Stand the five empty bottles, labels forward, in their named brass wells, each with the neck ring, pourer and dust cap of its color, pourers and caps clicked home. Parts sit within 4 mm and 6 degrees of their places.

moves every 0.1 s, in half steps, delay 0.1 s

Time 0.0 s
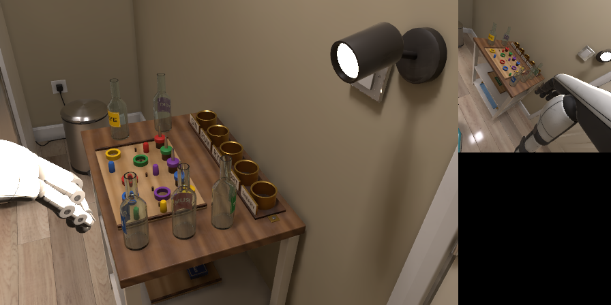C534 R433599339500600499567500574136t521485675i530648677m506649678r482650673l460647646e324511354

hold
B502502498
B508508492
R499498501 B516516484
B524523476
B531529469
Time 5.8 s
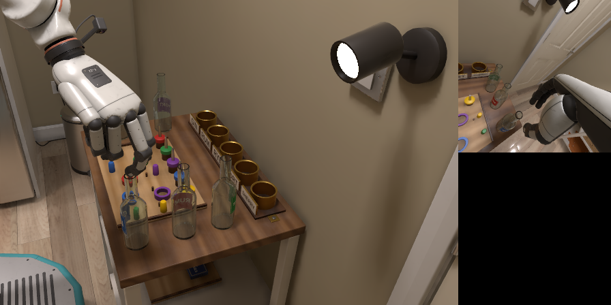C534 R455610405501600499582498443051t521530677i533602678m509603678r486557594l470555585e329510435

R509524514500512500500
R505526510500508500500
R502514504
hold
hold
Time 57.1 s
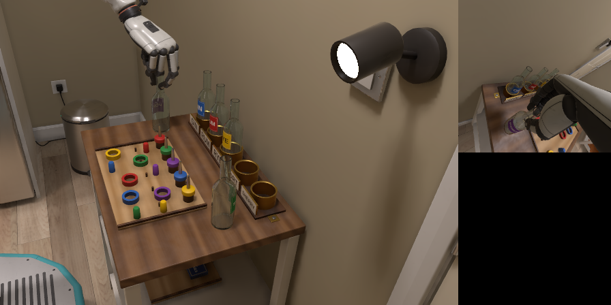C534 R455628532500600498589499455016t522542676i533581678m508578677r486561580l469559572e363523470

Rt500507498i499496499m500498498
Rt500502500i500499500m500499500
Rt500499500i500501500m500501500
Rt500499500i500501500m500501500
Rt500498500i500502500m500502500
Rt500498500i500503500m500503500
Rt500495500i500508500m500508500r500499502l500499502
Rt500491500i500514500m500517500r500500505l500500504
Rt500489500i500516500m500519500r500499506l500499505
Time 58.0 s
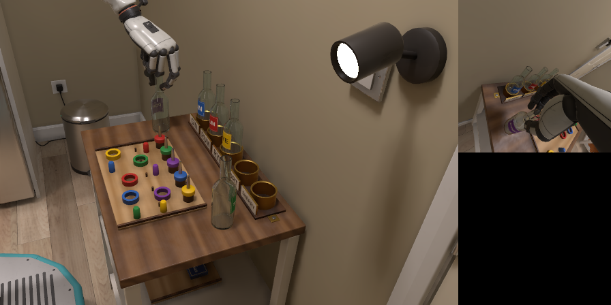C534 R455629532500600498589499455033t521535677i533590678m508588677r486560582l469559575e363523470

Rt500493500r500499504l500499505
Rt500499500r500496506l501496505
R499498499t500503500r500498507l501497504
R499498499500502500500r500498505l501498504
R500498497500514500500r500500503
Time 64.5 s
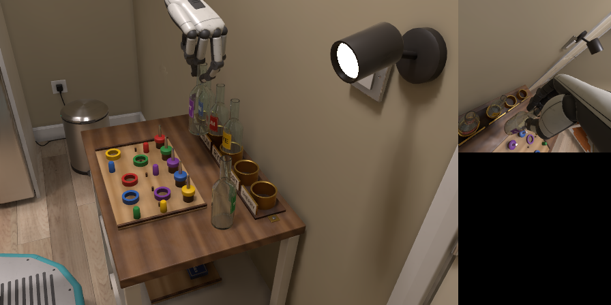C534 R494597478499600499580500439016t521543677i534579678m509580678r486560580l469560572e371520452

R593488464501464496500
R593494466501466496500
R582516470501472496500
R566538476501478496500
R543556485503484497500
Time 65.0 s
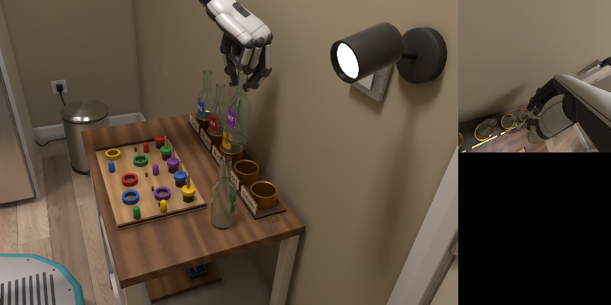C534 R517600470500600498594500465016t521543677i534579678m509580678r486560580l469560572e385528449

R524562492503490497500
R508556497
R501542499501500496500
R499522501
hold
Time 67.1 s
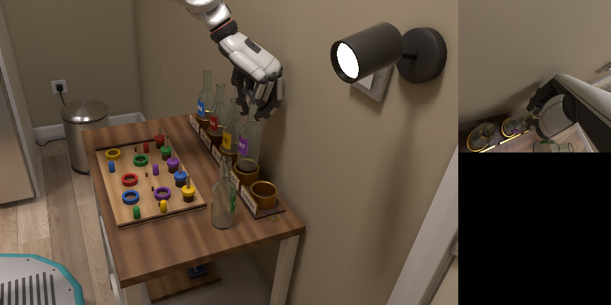C534 R521615468501600499595498468016t521543677i534579678m509580678r486560580l469560572e389531449

Ri498494498r500501499
R499498499
R499506499
R497516500
R497526500
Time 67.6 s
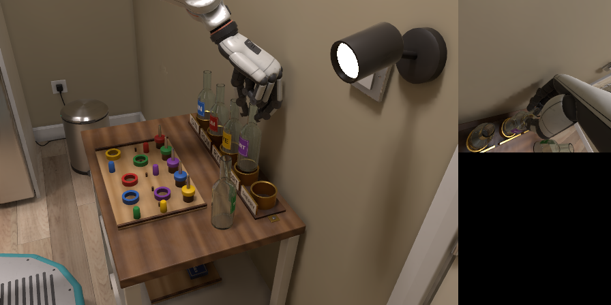C534 R521617468501600499595499468016t521542677i534579678m509580678r486561579l469560572e389531449

R497530503499500499500
R497530503
R499526501
R499520499
R499514499
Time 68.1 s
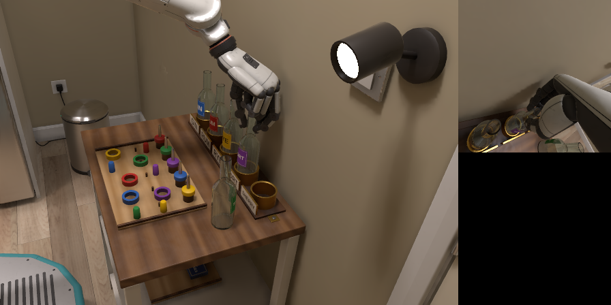C534 R521625469502600499595498468016t521542677i534579678m509580678r486561579l469560572e391533450

hold
hold
hold
R497500500499500501500t501508498i499496498m500496498
Rt500503499i500499499m500499499
Rt500499500i500501500m500501500
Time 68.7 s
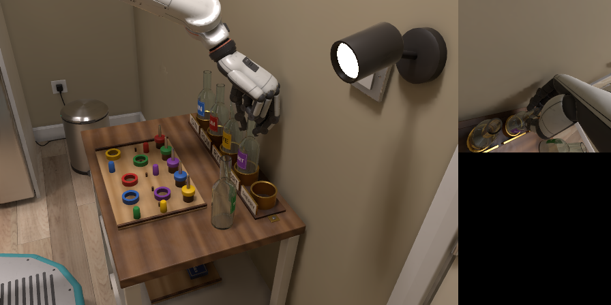C534 R521626469501600498595498468016t521542677i533579678m509580678r486561579l469560572e392533450

Rt500499500i500502500m500502500
Rt500498500i500502500m500502500
Rt500498500i500502500m500503500
Rt500495499i500507500m500507500r500499502l500499502
Rt500492499i500515500m500514500
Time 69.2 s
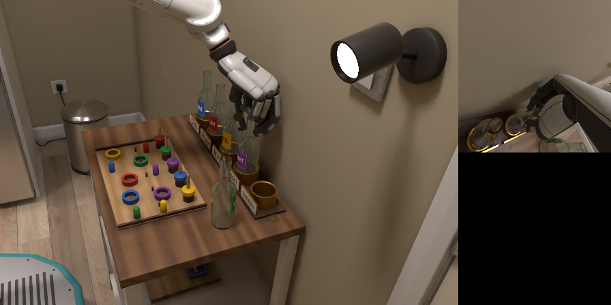C534 R521626469501600498595498468022t521539677i534582678m509583678r486561579l469560572e392533450

Rt500488500i500518500m500518500r500497509l501497507
Rt500492500i500514500r500498506l502496506
Rt500498500l501498507
Rt500502500r500498504l501500505
R499494499r500498504l500501504
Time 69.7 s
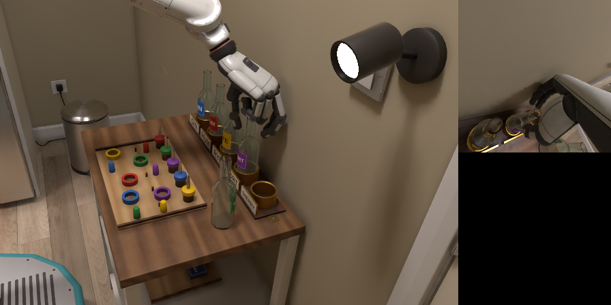C534 R521626469501600498595498468052t521529676i534602678m509602678r486558587l470555581e392533450

R499476499r500499504l500500503
R497456497501498499500r500500503
R495436490500490500500r500501502
R491434481500482500500r500501502l501500500
R489452474501474501500
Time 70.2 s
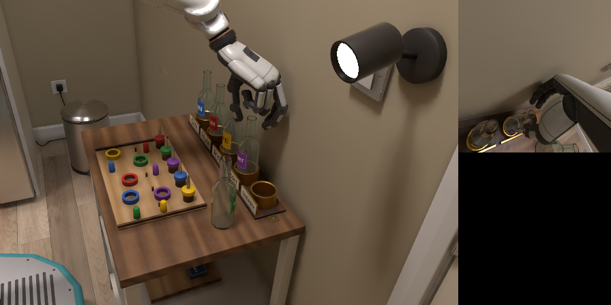C534 R521616467502600498596498472051t521530676i534603678m509602678r486556593l469556585e387529447

R484482467501468501500
R484496464501466501500
R483496462501466501500
R483496462503464500500
R484496464503466500500
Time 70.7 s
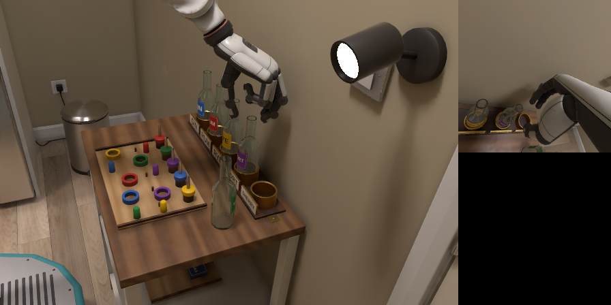C534 R517612458501600498600499503051t521530676i534603678m509602678r486557594l470556585e383525440

R484496464501466501500
R484496464501466501500
R484496464504466501500
R484496464504466501500
R484496464503464500500
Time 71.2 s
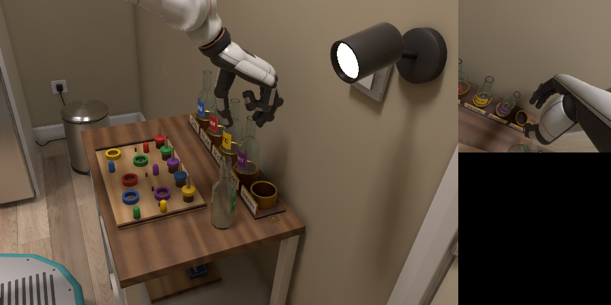C534 R513611449501600499594499535051t521530676i534603678m509602678r486557594l470556585e382525433

R484498464501464501500
R484498464501466501500
R484496464501466501500
R483496462501464501500
R484496464501464501500
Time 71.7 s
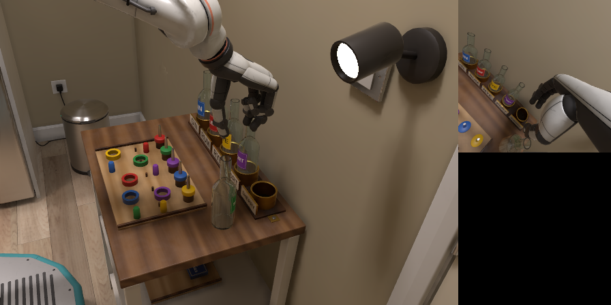C534 R509610439502600500576499564051t521530676i534603678m509602678r486557594l470556585e386528426

R483498462503466503500
R483498465503466503500
R483498465501468501500
R486500468501470501500
R488514478500478503500
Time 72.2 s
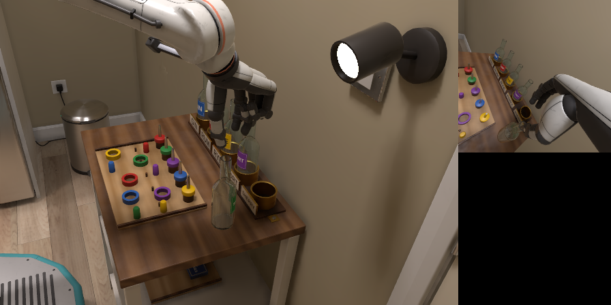C534 R506609429502600502552498585051t521530676i534603678m509602678r486557594l470556585e392534420

R492526488500488503500
R496520496
hold
R496498502
hold
hold
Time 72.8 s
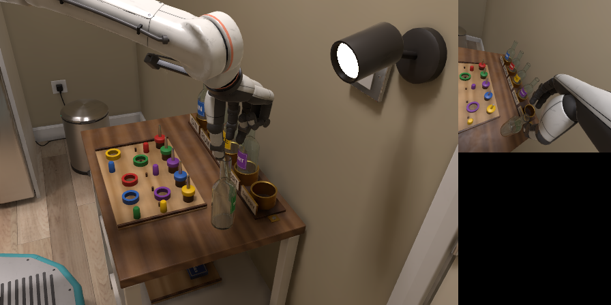C534 R504613427501600502545498589051t521530676i534603678m509602678r486557594l470556585e395536419

hold
R497496500500494500500
R497494500500486500500
R499492499500478500500
R499490499500472500500
R499488499500470500500
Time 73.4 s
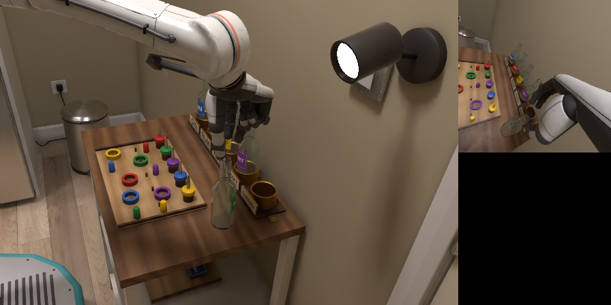C534 R504612427501600502533498594051t521530676i534603678m509602678r486557594l470556585e399541418

R497488500500468500500
R497490500499468501500
R497494500500472503500
R497508500501480501500
R497522500501490501500
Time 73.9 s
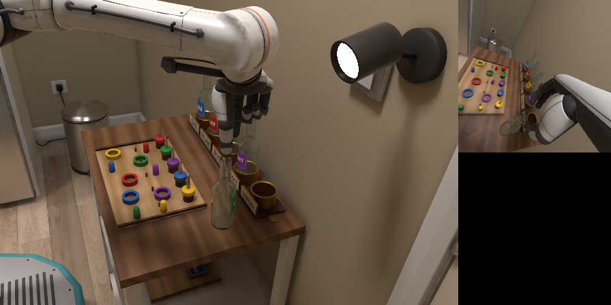C534 R504611426501600502506498600051t521530676i534603678m509602678r486557594l470556585e407552416

R497516500499496501500
R497504500
hold
hold
R496514502t500503500i500498500m500498500
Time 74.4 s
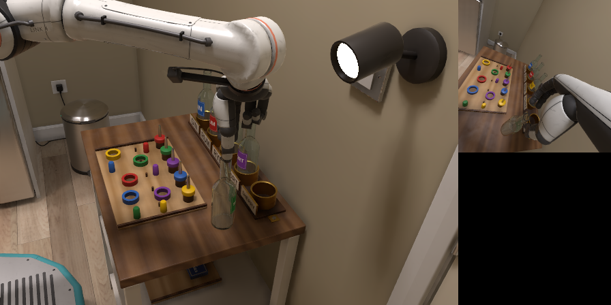C534 R504614426500600501502499600051t521530676i534603678m509602678r486557594l470556585e408554416

R496534502t500504500i500496500m500496500
R497548503
R499550501t500503500i500499500m500499500r500500499l500500499
R496544502t500501500i500499500m500499500r499500500l500499500
R497534500t500502500l500500499
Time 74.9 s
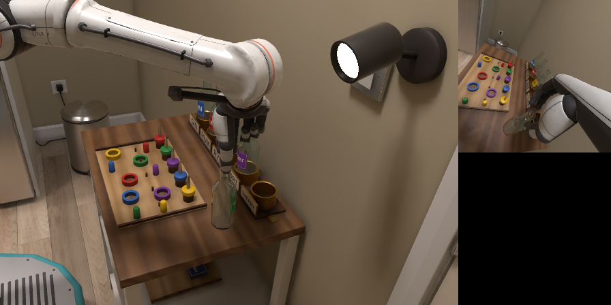C534 R504625426499600501503499600043t521535676i534599678m509599678r486557593l470556584e409554416

R497516500t501505499i500497500m500497500r500501497l500500498
Rt500499500i500500501m500500501r500501500l501500500
Rt500498500m500501500r500500501
Ri500501500
Rt500502501i500496500m500497500
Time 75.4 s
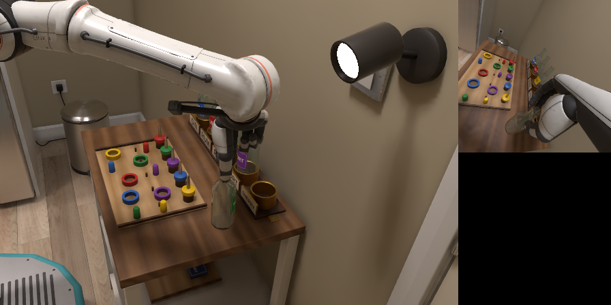C534 R504628426500600501503499600042t521535676i534599679m509598678r486557593l470555584e409554416

Rt500504500i500494499m500496500
Rt500505500i500494500m500495500
Rt500505500i500495500m500495500
Rt500504500i500496500m500495500
Rt500504500i500495500m500495500
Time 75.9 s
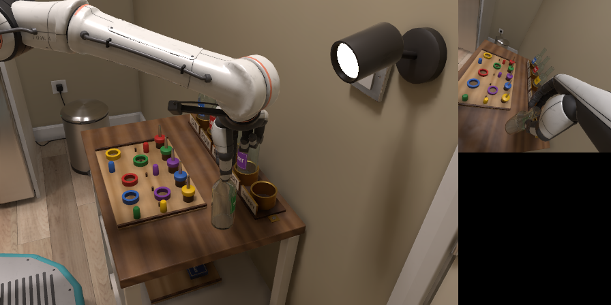C534 R504628426500600501503499600029t522541677i534591678m509592678r486557594l470555584e409554416

Rt500504500i500495500m500495500
Rt500504500i500495500m500495500
Rt500505500i500494500m500495500
Rt499500500i500495500m500495500
Rt500502500i500499500m500499500
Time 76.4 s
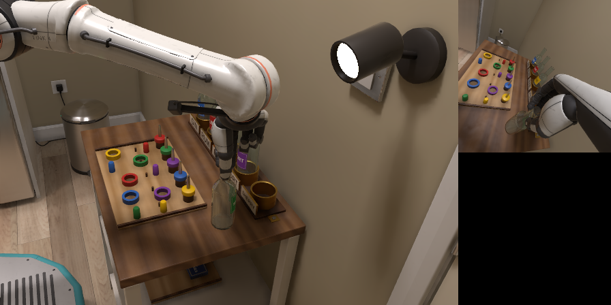C534 R504628426500600501503499600018t522545677i534583679m509585678r486557594l470555584e409554416

Rt500506498i499499499m500499499r500500499l500500499
Rt501511497i499498498m500498498r500500496l500501497
Rt501512497i499496498m500496498l501500496
Rt501510497i499495498r500500496l501501496
R499490501m500495498r500500496l501501496
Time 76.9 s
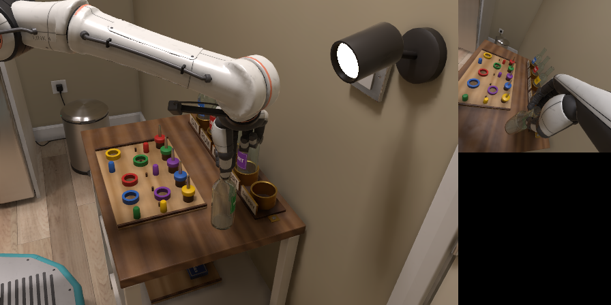C534 R504628426500600501503499600016t522547676i534583678m509584678r486557590l470556581e409554416

R499486501500502500500r500501496
R497486500500514500500i499495499r500501496l500501497
R497492500500528500500r500501496l500501497
R496494502500544500500
R496494502500558500500r500501496l500501497
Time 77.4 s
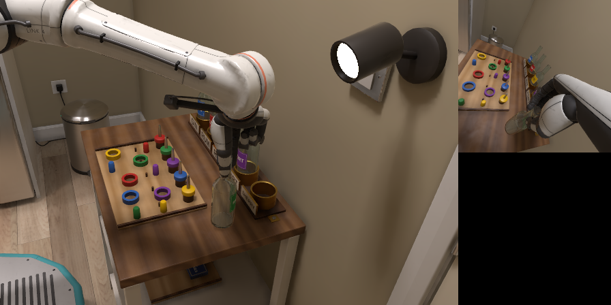C534 R504627426499600502518499598016t522547676i534583678m509584678r486558584l470558576e403546417

R497494500499564499500
R497494500499564499500
R496496502499564499500r499502499l500501499
R496496502499564499500
R496494502499564499500
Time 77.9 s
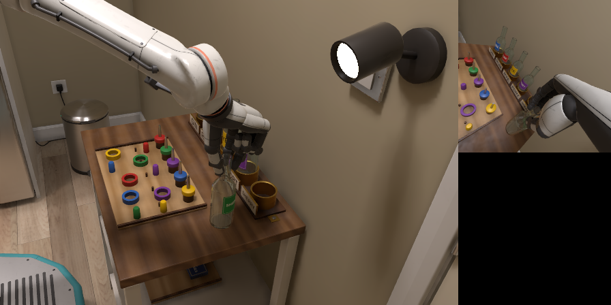C534 R504627426498600502570500571016t522547676i534583678m509584678r486560580l469559573e388530421

R497494500497562497500r500502499
R499494501497550497500
R497496503499536499500
R497502500497520500500
R497508500
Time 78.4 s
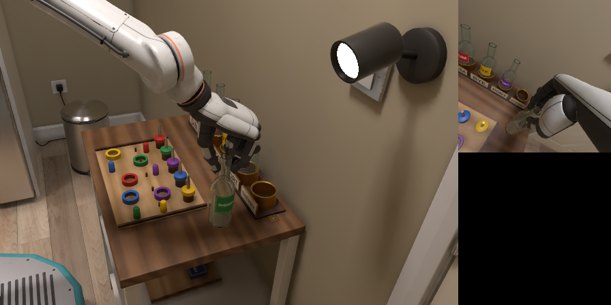C534 R504627427500600503595499532016t522547676i534583678m509584678r486561579l469559572e380524426

R497508500
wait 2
Rt501507499i499496499m500496499
Rt500502500i500499500m500499500
Rt500499500i500501500m500501500
Ri500502500m500502500
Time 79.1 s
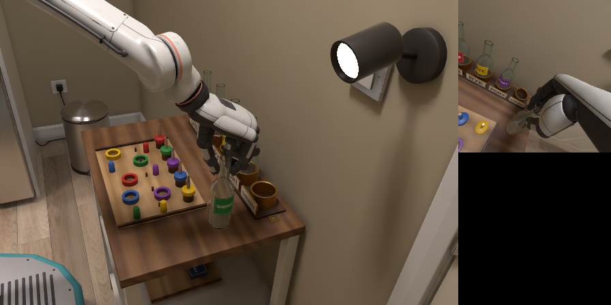C534 R504628426500600502595500532018t522545677i534583678m509584678r486561579l469559572e380524426

Rt500499500i500502500m500502500
Rt500498500i500503500m500503500
Rt500494500i500507500m500506500r500499502l500499502
Rt500487500i500513500m500511500r500500505l500500504
Rt500484499i500514500m500513500r500499506l500499505
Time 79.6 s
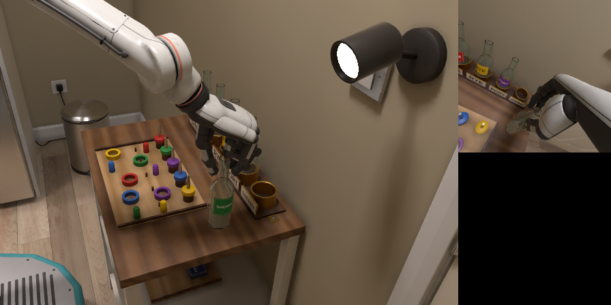C534 R504628426500600502595500532033t521538677i534592678m509592678r486561582l468559574e381524426

Rt500490500r500499504l501497508
Rt500499500r500496506l502496505
Rr500497505l501499503
R499498501500498500500t500503500r500498505l501500503
R499498501501488499500
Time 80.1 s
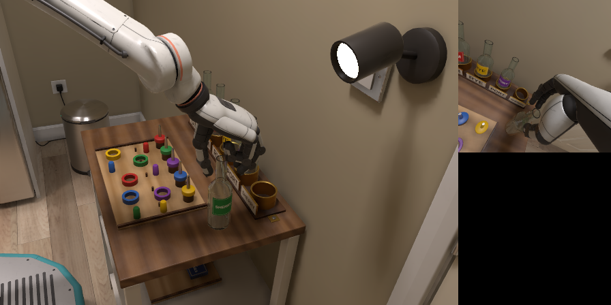C534 R504628427499600502595500532050t522531677i534602678m509602678r486557591l469556582e381524426

R497498500501474499500r500500503
R497498500501458499500l500500501
R497498500501446499500
R497500500501442499500
R497498500501440499500
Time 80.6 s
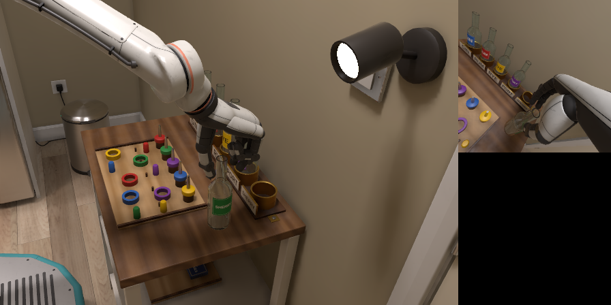C534 R504629427500600501574499567049t521531677i534602678m509602678r486557594l469556585e388530422

R497498500501440499500
R499498499503444500500
R497500500501454501500
R497500500501468501500
R497498503501482501500
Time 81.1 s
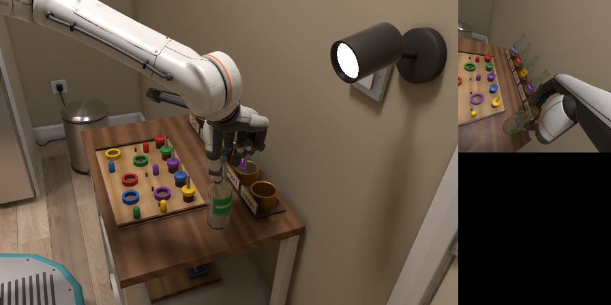C534 R504629427501600501536498593049t521531676i534602678m509602678r486557594l469556585e399541418

hold
hold
R497498500
R496498499
R490496499
R486494498
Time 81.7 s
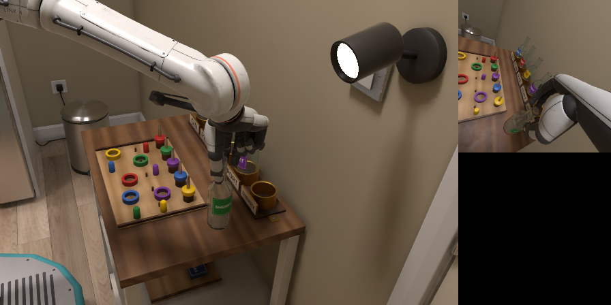C534 R503629426500600502533498594049t521531676i534602678m509602678r486557594l469556585e399541417

R489494498
hold
hold
hold
Rt500502500i500497500m500497500
Rt500505500i500494500m500495500
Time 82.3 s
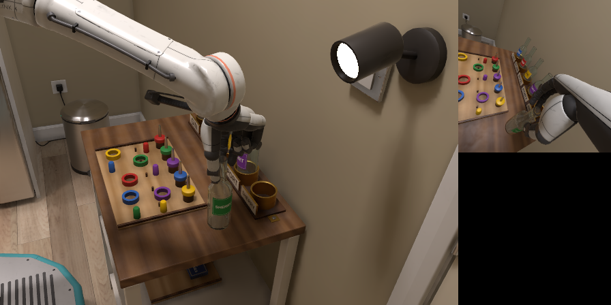C534 R502628426500600502533498594048t522531676i534601678m509601678r486557594l469556585e398540417

hold
Rt500504500i500494500m500495500
Rt500504500i500494500m500495500
Ri500494500m500495500
Rt500504500i500494500m500495500
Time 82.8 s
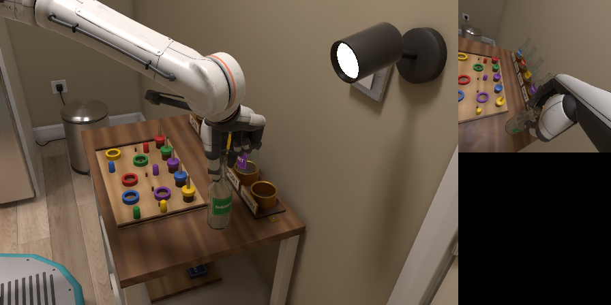C534 R502628426500600502533498594032t522538677i534591678m509593678r486557594l469556585e398540417

Rt500504500i500494500m500495500
Rt500504500i500494500m500495500
Rt499504500i500494500m500495500
Rt499504500i500494500m500495500
Rt500505500i500493499m500495500
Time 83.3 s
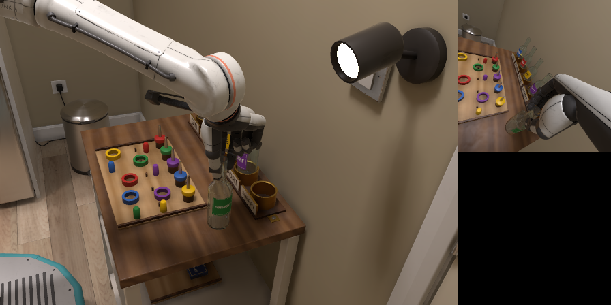C534 R502628426500600502533498594019t521543677i534582679m509585678r486557594l469556585e398540417

Rt501500500i500499499m500495500
Rt501504499i499497499m500499499
Rt501508498i499496499m500499499r500501497l501500498
Rt500509498i499495499r500500496l501501496
R499494501m499498499r500500496
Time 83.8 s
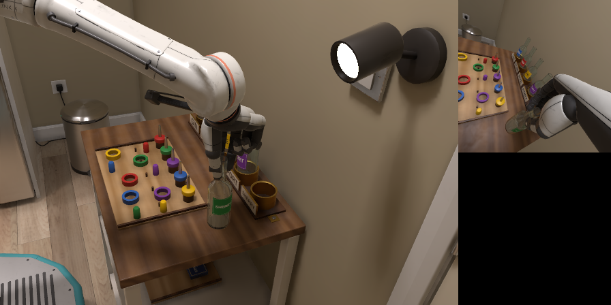C534 R502628426500600502533498594016t521544677i534581679m509583678r486557591l470556582e398540417

R499476501m499497498r500500496l501501496
R499456501500502500500r500500496l501501497
R506444505500514500500t502509498i499495498r500501496l500501497
R513446512500524500500i499494498m500497499r499501496l500501497
R518462516499530499500t502510497m500496499r499501496l500501497
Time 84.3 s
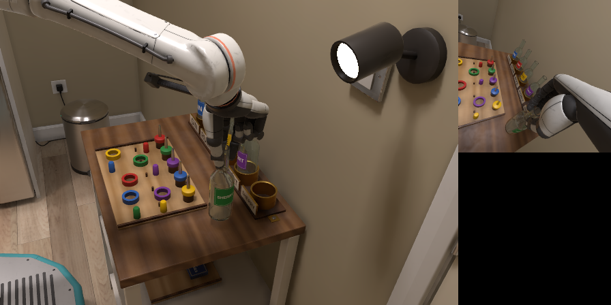C534 R504618427500600502542498591016t521545677i534581678m508583677r486558585l470558577e396537419

R518480516499534499500i498494498r500501496l500501497
R518488516499536499500r500501497l500501497
R519488515499538499500r500502498l500501497
R519486515500536497500
R519486515500536497500r499502499
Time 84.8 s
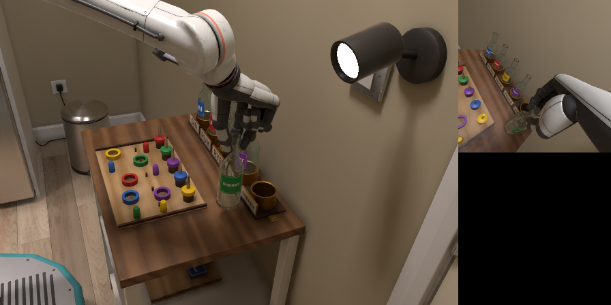C534 R510615432500600501570499572015t521545676i534581679m508583678r486560580l469560572e390531423

R519488515499536499500
R519488518499536499500
R519488515499536499500
R519486515497536497500
R519488515497536497500
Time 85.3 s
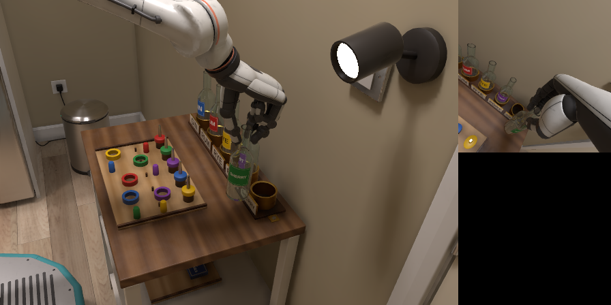C534 R515612435500600501590499544015t521545676i534581679m508583678r485561580l469560572e387528428

R519486515499536499500
R519486515499536499500
R520488516497536500500
R519488515496536499500
R519488515497536497500
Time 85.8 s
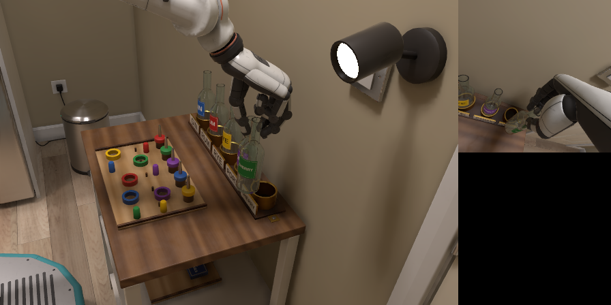C534 R521610440500600501599499510015t521545676i534581679m508583678r485561580l469560572e387528433

R518486516499534499500
R520486516497534500500
R522486515496536499500
R519490515496536499500
R518498513497534500500
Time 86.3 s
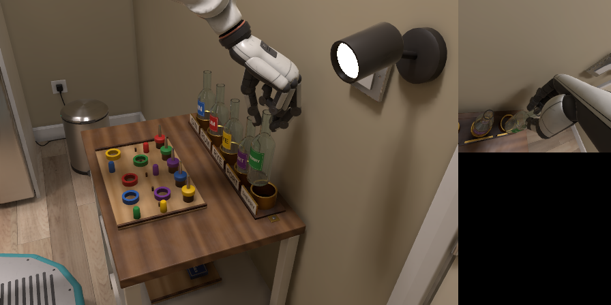C534 R527607444501600500597499477015t521545676i534581679m508583678r485561580l469560572e390531439

R518510513499530499500
R510526507499520499500
R503534503t500510498r500501499
R499520499
R497504500
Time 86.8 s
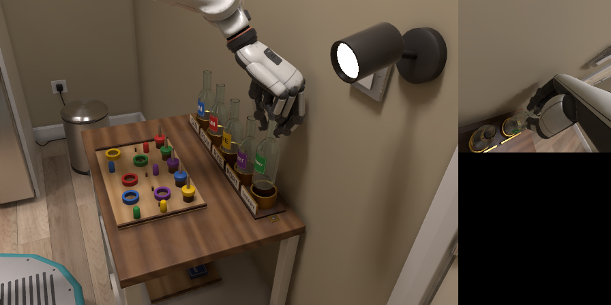C534 R530613446501600500592498462015t520545677i534581678m508583678r486561579l469560572e395535442

hold
hold
R499500499500502500500
R498502496500504500500
R498504496500504500500
